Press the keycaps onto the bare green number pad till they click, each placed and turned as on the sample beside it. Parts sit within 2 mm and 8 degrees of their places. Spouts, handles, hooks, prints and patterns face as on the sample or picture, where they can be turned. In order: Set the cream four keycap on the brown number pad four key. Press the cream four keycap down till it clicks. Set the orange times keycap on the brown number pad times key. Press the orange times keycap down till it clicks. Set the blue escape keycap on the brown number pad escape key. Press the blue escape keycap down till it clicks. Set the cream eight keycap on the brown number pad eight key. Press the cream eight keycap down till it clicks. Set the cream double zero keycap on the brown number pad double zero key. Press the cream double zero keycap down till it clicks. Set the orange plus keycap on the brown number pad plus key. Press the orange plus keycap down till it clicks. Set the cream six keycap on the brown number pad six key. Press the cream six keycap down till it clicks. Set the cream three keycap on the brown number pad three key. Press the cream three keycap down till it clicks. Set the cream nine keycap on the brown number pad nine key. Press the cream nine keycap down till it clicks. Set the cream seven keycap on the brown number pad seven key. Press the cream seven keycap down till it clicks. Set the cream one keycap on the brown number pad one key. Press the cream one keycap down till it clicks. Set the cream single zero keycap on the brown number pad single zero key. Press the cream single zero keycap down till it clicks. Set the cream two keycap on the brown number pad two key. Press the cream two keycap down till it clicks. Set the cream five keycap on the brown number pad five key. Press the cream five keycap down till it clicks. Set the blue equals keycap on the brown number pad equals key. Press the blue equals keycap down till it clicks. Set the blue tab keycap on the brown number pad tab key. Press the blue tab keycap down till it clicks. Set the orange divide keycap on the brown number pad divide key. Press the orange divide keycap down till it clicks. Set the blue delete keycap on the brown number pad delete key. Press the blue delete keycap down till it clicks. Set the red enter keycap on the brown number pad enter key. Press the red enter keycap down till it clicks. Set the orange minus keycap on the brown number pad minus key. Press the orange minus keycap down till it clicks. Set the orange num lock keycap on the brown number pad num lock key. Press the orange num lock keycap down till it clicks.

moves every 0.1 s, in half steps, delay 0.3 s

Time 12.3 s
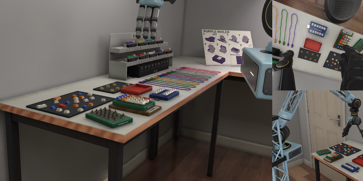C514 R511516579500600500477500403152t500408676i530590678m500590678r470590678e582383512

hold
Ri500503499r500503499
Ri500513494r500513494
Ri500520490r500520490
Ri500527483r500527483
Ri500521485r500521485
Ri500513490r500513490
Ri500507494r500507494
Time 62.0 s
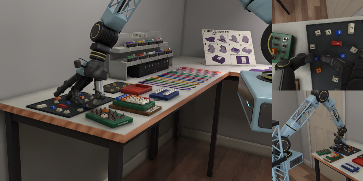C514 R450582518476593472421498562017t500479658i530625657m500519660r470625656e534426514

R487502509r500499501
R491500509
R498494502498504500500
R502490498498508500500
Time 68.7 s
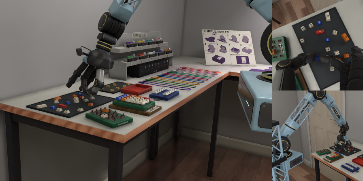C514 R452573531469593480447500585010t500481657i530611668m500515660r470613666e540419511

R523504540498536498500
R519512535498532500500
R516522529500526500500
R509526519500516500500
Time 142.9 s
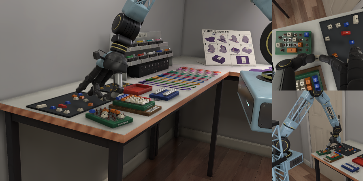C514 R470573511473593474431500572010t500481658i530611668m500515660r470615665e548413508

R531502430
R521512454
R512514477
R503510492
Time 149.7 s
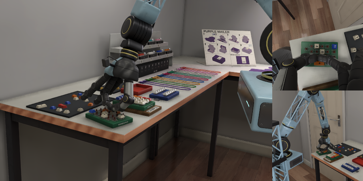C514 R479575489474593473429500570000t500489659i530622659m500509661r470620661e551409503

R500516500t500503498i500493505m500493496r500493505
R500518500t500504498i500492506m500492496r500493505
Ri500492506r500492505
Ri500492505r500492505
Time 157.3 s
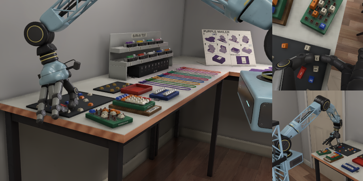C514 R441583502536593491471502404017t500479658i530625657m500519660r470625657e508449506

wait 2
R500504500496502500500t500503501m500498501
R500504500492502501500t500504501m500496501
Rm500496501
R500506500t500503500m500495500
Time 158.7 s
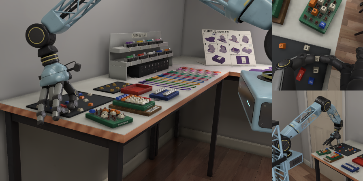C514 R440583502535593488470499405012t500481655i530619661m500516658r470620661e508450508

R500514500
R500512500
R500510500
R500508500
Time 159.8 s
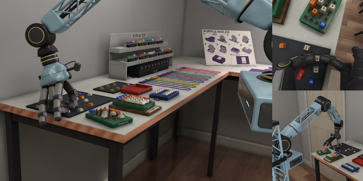C514 R440583502536593487470499405011t500481657i530612667m500516659r470612667e508449508

R500480500
R500482500
R500488500
Rt500502499
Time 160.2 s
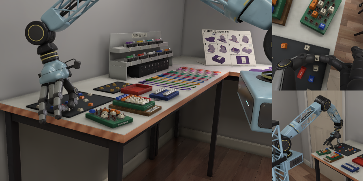C514 R440580502536593487470499405011t500481657i530611667m500515659r470612667e509448508

R500498500
hold
hold
R516488495500504500500
R535478487500510500500
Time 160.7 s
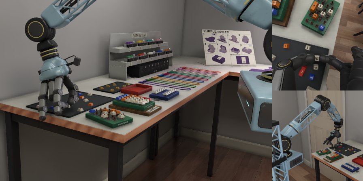C514 R440578502536593487470499405011t500481657i530611667m500515660r470612667e510447507

R564476477500518500500
R588484469500526500500
R602488464500530500500
R605486462500530500500
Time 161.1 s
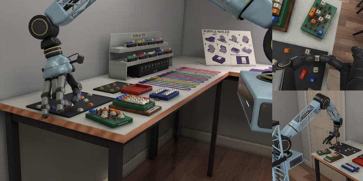C514 R447575499535593485464499407011t500481657i530611667m500515660r470612667e515440507

R603490462498530500500
R601492462498530498500i500499501r500499501
R592494467498526498500
R576500472500522498500r500499500
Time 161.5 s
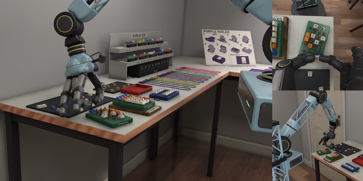C514 R465573492531593480447499415011t500481657i530611667m500515660r470612667e524429506

R549508482500516500500r500501499
R525514492r500500499
R510510497498502498500i500499500r500499501
hold
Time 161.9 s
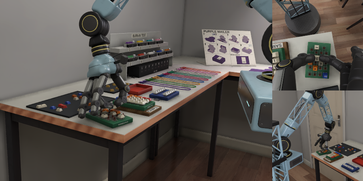C514 R483573486526593474432499427011t500481657i530610668m500515660r470611668e536418503

hold
hold
Ri500501500m500498500r500501499
hold
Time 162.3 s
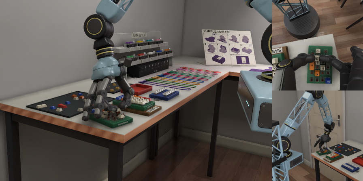C514 R485574485527592473431499427011t500481657i530609668m500515660r470610668e536418504

hold
R500508496500502502500
R500514494
R500516494
R498512498
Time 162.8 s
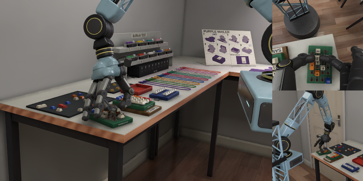C514 R485574485527592473431499427011t500481657i530610668m500515660r470611668e536418504

hold
R500504500
hold
hold
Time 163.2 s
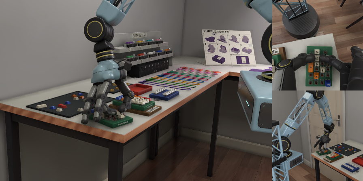C514 R485577484526593473431498428011t500481657i530610668m500515660r470611668e535419505

hold
hold
R500500500
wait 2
R500496500
R500492500
R500488500t500502499m500497498r500499500
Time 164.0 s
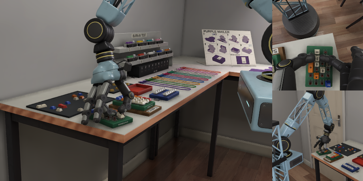C514 R484577484526593473431498428011t500481657i530610668m500515660r470611668e535420505

R498488502
R496490504
R496494504
hold
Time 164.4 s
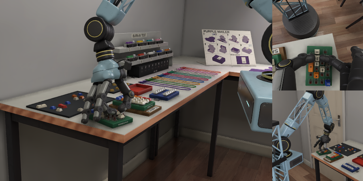C514 R484576484526593473431498428011t500481657i530610668m500515660r470610668e536419504

hold
R500500500
hold
hold
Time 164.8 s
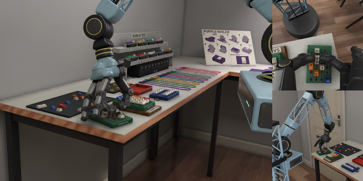C514 R484575485526593473431498428011t500481657i530610668m500515660r470610668e536418504

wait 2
R504506498500502500500
R506510498498504502500
R506512498
R502508500
R500506498
R500504500
hold
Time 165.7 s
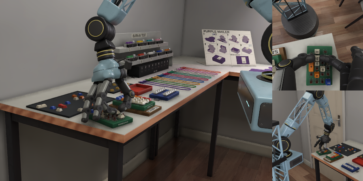C514 R485576485524593472429497429011t500481657i530610668m500515660r470610668e536419505

hold
hold
hold
hold
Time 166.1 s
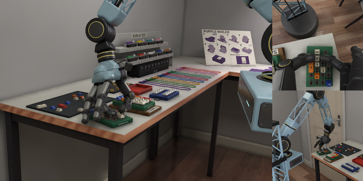C514 R485577485524593472429497429011t500481657i530610668m500515660r470610668e536419506

R500500498
R502502496
hold
hold
R500500500
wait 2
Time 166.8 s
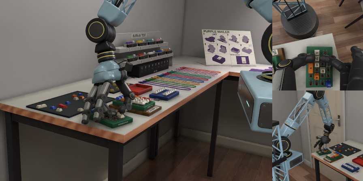C514 R485577484524593472429497429011t500481657i530610668m500515660r470610668e535419505

R500496500
R500492500
R500488500
R498488502
R496490502
R496494504
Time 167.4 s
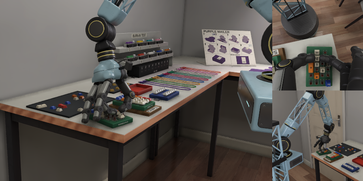C514 R485576484524593472429497429011t500481657i530610668m500515660r470610668e536419505

hold
hold
hold
hold
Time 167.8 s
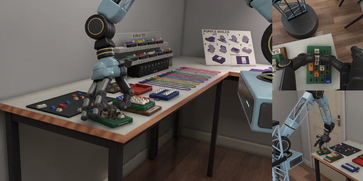C514 R484574485524593472429497429011t500481657i530610668m500515660r470610668e537418505

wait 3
R502506498502500498500
R504512498
R502514498502498498500
R502510500
R500506500
hold
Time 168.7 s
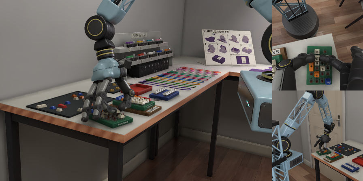C514 R485576484525593472429498429011t500481657i530610668m500515660r470610668e536419504

hold
hold
hold
hold
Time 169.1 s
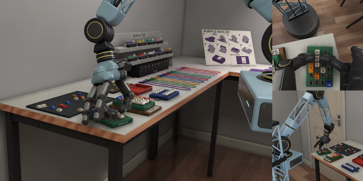C514 R485577484526593473430499429011t500481657i530610668m500515660r470610668e535419505

hold
R500500498
hold
hold
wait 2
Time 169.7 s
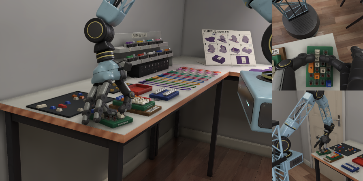C514 R485577484526593473430499429011t500481657i530610668m500515660r470610668e535419505

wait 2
R502500498
hold
Rt500501500
Rt500501500
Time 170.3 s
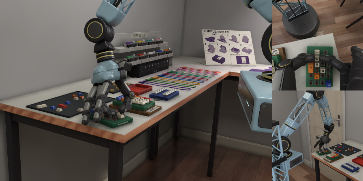C514 R485577484526593473430499429009t500482657i530610668m500514659r470610668e535419504

hold
hold
Rm500498500
hold
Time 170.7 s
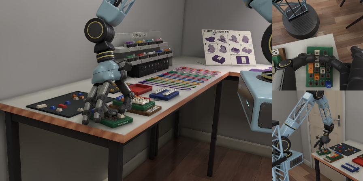C514 R485577484526593473430499429008t500482657i530610668m500513659r470610668e535419504

Rt500502500
hold
Rm500498499
R500496498
R500492498
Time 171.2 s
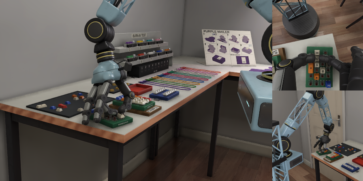C514 R485577484526593473430499429008t500482657i530610668m500513660r470610668e535419504

R500488500t500502499
R498488502
R496490502m500499500
R496494504t500501500m500499500
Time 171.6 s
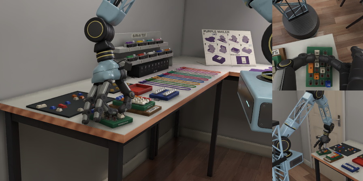C514 R485576484526593473430499429006t500483658i530610668m500512659r470610668e535419504

Rt500501501i500515489m500500501r500515489
Rt500504501m500497501
Rt500505501m500496501
Rt500505500
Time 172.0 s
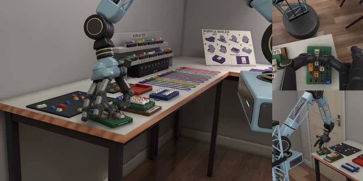C514 R484574485526593473430499429003t500484657i530611668m500511659r470611667e536418504

R500502498502500498500t500500499m500499500
R500506496t500502498i500501499m500497498r500498502
R500512496t500502499i500498502m500496498r500493506
R500514498t500502499i500496503
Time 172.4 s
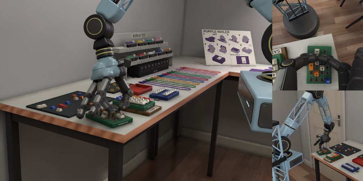C514 R484574485526593473430499429000t500488658i530623659m500509660r470624657e536418504

R500512500i500496503m500497499r500494505
R500512500r500495504
R502514500i500501499r500496503
R502516500t500503499i500502498m500494497r500496502
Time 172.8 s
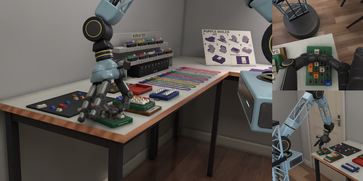C514 R484576484527593474430500429000t500488658i530620662m500508660r470619662e534419504

Rt500504499i500499500m500493497r500494504
Ri500498501r500492505
Ri500499500r500492505
Ri500501499r500492505
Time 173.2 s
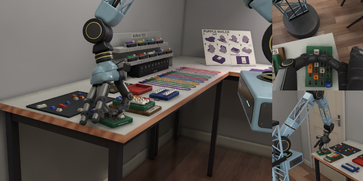C514 R484578484527593474430500429000t500489656i530612668m500507658r470613666e533420504

R498506500t500503500i500506496m500494498
R494488502t500499501i500510494m500499500r500504498
R483472511500498500500t500493502i500517488m500508501r500515490
R456466531500492500500t500490502i500511492m500512501r500520486
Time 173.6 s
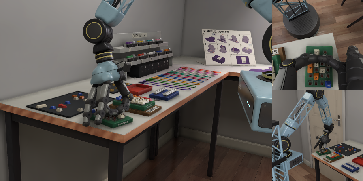C514 R484578484526593474430500429000t500489656i530604673m500507658r470605671e534420504

R429476549500488498500t500492501i500510492r500514489
R414494559500486498500i500507494r500509493
R412504559502486498500
R412506559502486500500
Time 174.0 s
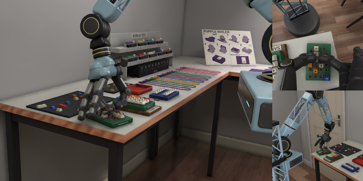C514 R480573487527593475432500427006t500484658i530618663m500513659r470616664e534419503

R416510556502486500500t500499500
R427516550502488500500
R445520538502492500500
R466522523
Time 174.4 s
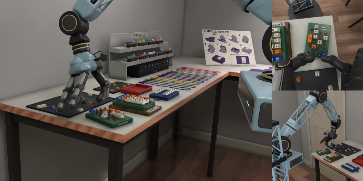C514 R460573500531593478440501420017t500479658i530624658m500519660r470625657e523432509

R485520511500498502500
R496512502500498502500
R500504500
hold
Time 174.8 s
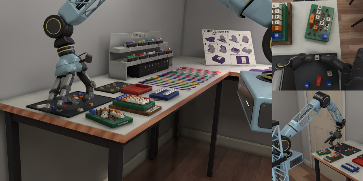C514 R451576507533592480444502417017t500479658i530624658m500519660r470625657e517439510

hold
hold
R502512500
R504520498
